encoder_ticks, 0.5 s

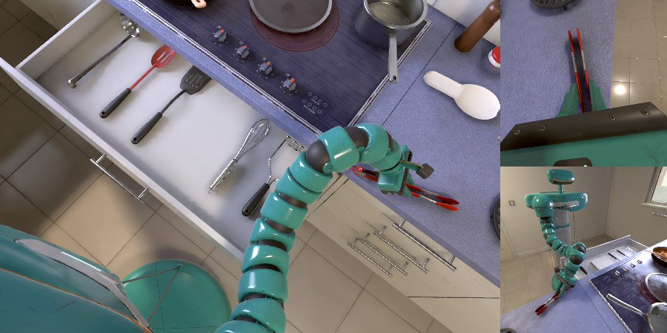R joints 10 18 -19 20 -76 -37 45, 726 -308 170, 20 -65 -74, -95 -30 0, 21. Torso joints 588. Camera 248 -109 1054, 29 15 -94, 61 -79 6
2167,2252,1828,2276,1189,1624,2565,21,588

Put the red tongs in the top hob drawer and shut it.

2160,2257,1828,2277,1182,1618,2551,6,588
